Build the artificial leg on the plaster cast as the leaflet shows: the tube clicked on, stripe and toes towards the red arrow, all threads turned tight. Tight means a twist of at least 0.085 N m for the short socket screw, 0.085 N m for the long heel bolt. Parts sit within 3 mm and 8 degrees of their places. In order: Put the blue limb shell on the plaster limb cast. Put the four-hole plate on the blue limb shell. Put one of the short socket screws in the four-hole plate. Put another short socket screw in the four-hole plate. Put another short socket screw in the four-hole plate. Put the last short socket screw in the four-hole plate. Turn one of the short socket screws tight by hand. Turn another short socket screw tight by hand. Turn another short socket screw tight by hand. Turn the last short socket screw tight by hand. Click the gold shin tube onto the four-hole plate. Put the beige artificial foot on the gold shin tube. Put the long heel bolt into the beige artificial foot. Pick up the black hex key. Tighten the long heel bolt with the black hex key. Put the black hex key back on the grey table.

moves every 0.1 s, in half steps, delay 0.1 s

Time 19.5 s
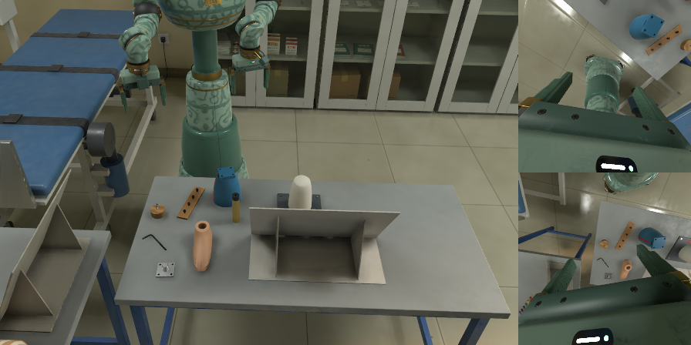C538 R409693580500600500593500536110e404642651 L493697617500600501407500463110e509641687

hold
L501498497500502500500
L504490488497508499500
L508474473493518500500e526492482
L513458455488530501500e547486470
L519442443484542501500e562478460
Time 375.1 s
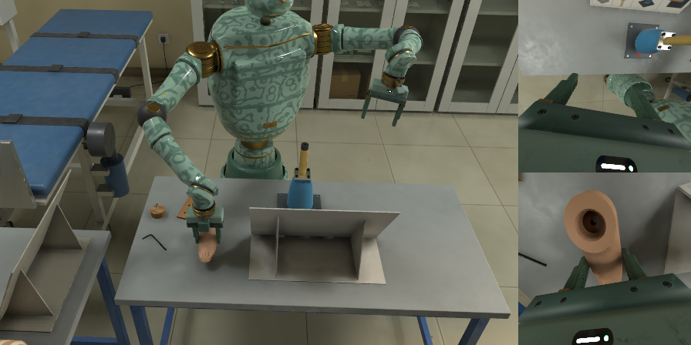C538 R464775512504600501600496500057e418689560 L596702576480598490405484528092e631660648

R580416579506456467500 L411486507457558544500
R583410579505450461500 L417486506450556541500
R583402576502444453500 L416484504447550539500
R583398572499438445500 L412482502443546537500
R581396569492434438500 L410482499442540532500
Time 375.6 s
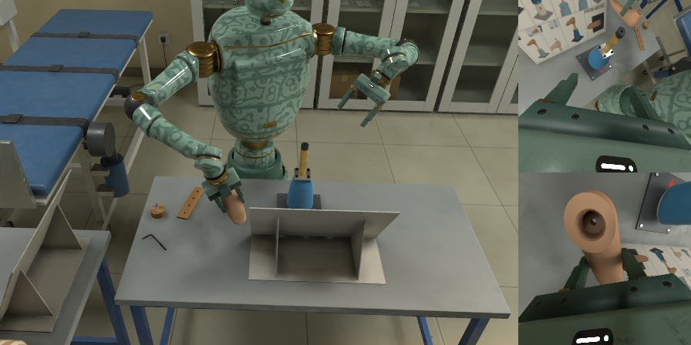C538 R484752532534593513584463540057e408684565 L574698577440575473439478576092e635676655

R578394565486434432500 L412484495447534529500
R578392561479438427500 L429490495460522523500
R577390556473444424500 L453496495474512515500
R578388554467450423500 L477500499487506506500
R579388555464456423500e504522502
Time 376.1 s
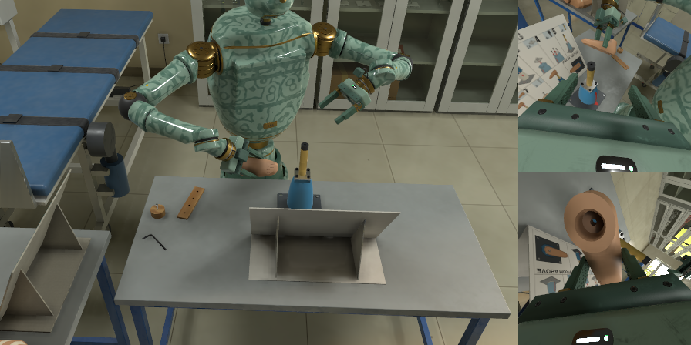C538 R504725548572562530518441579057e402686569 L556696576421551465460499591092e634690655

R583390555463464424500e515528494
R588394554463474428500
R595402554466480436500e549558483
R599410553469486444500e569566480 L500498500
R605428555473492450500e582562478
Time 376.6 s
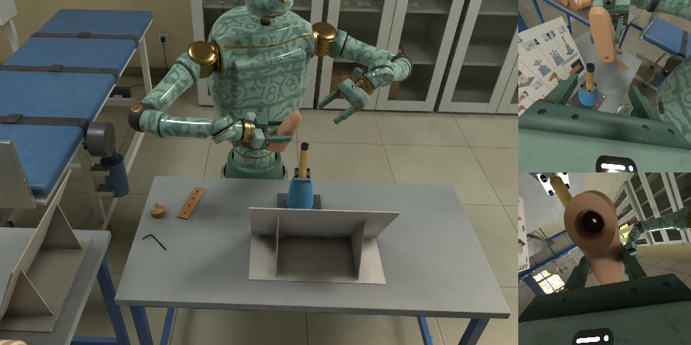C538 R527699562590521539466475591057e408695567 L556696576421550465460500592092e633690655

R604446550478496457500e585552479
R584466538484498470500
R556482525491500480500
R526490514
hold
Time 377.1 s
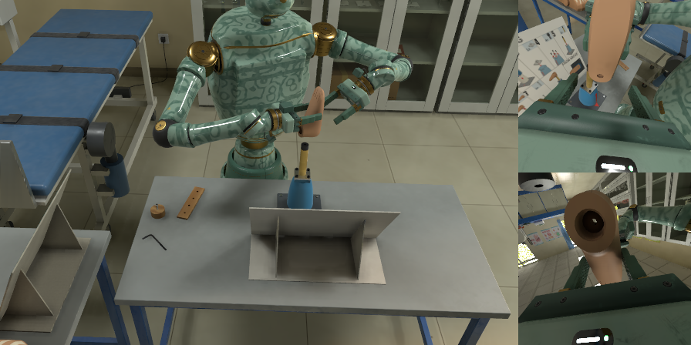C538 R547689572592500540460499592057e427706563 L556696576421550466460500592092e633690655

R501498502
hold
R501498502499500498500
R498498501
R498498501 L497500499
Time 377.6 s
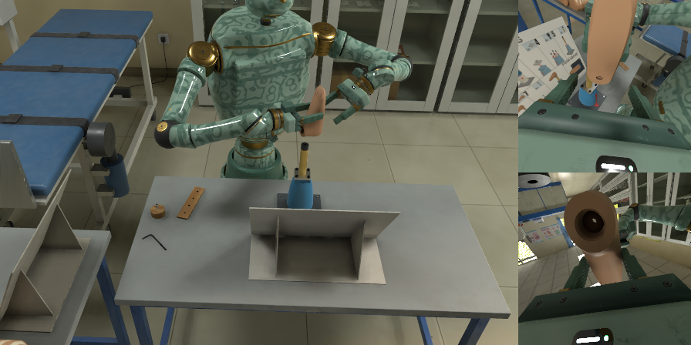C538 R548688572592500540460500592057e428707563 L556696576421550466460500592092e633690655

L491504494
L484512487
L475518478501500502500e490504475
L469522475e487508470
L464522479
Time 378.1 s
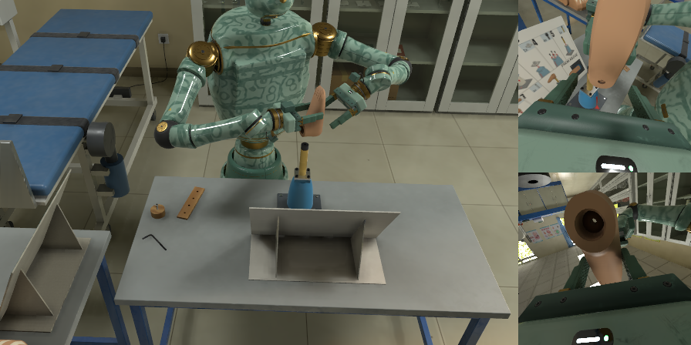C538 R548688572592500540460500592057e428708563 L552699572420550466460499592092e632691651

L462522483
L463522484
L468518488
L477514491
L488508496
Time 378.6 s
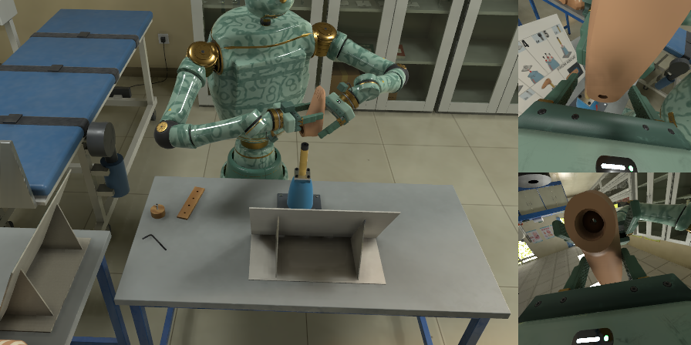C538 R548688572592500540460500592057e428708563 L543705568420550466460499592092e628695644

L494502499
hold
hold
L499498503500500500460
L499498503500500500460
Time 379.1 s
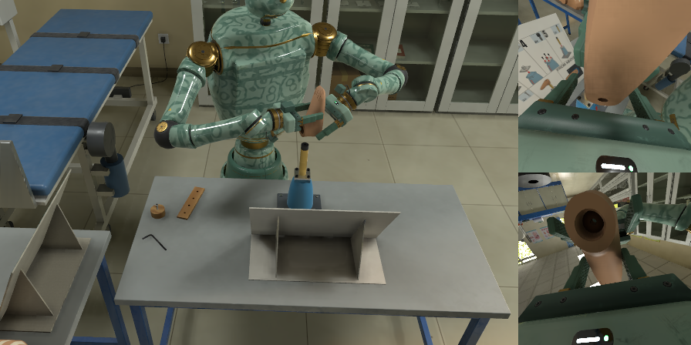C538 R548688572592500540460500592057e428708563 L542705567420550466460499592089e627696643

L500498500500500500460
L498498501500500500490
L498498501500500500490
L499498503500500500490
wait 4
R500500500500500500533
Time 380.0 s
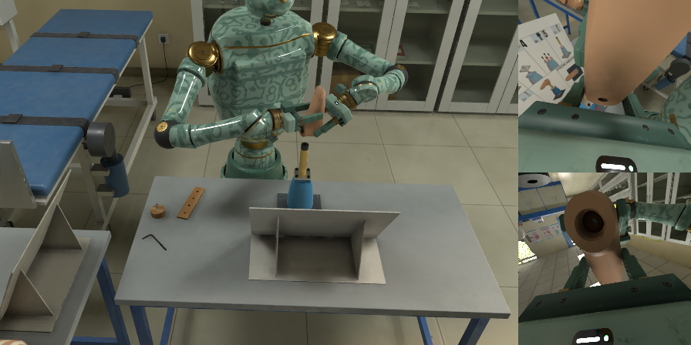C538 R548688572592500540460499592057e428708563 L542705567420550466460499592059e627695643

hold
hold
R499498503
L500498500
hold
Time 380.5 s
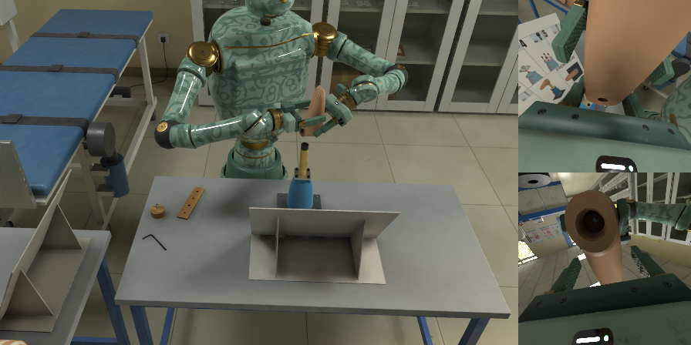C538 R548688572592500540460499592090e428708563 L542705567420550466460499592059e627695643

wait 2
R494500499
R484500494
R468498488
R452498482
R440500480498500501500 L499494503495502496500
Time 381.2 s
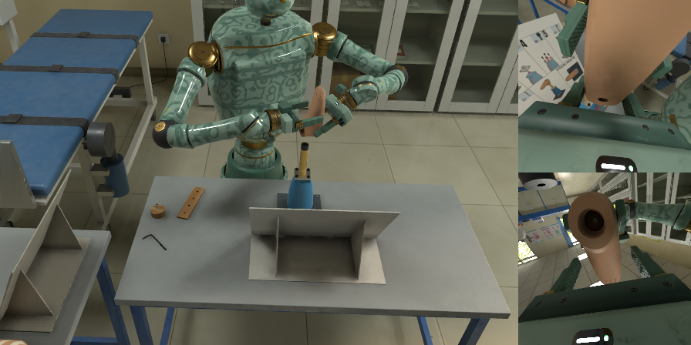C538 R544688570592500540460499592090e426708564 L542705567420550466460499592059e627695643

R436506481 L501484504487506487500
R431522484497500507460 L499470506471514471500
R422546492495500513460 L493458504454524454500
R414570498492500520460 L486454505441534438500
R405588502489498527476 L479460505438540431500
